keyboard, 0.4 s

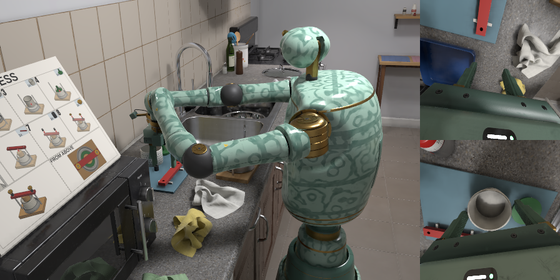R -256 661 1475, -17 98 -2, -11 0 99, 104. L -173 585 1202, -1 100 0, 95 1 -30, 57. Base. Camera 726, -1 39 92, 100 4 0

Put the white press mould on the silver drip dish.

R> d1 r1 x9
